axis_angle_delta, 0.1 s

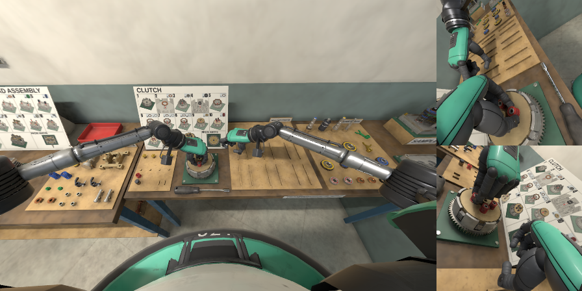R 468 -78 72, 8 16 -98, 46 87 18, 14, tips 17 26 106, 17 68 108, 6 43 74, -10 40 66, -21 39 60. L 404 58 78, -1 1 -100, -14 99 1, 6, tips 15 -32 125, 16 -60 126, 6 -45 64, -10 -43 57, -21 -41 52. Base. Head -3 51. Camera 79 -4 595, 62 -3 -78, -5 -100 0

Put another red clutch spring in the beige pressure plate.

right position: 0.0 0.0 0.0; gripper: 1.4; thumb: 0.0 0.0 0.0; index: 0.0 0.0 0.0; middle: 0.0 0.0 0.0; ring: 0.0 0.0 0.0; little: 0.0 0.0 0.0
left position: 0.0 0.0 -0.2; rotation: 0.90 0.39 0.20 0.1; gripper: 0.7; thumb: 0.0 0.1 0.0; index: 0.0 -0.1 0.0; middle: 0.0 0.0 0.0; ring: 0.0 0.0 0.0; little: 0.0 0.0 0.0
base: 0.0 0.0 0.0
head: -0.1 -0.1
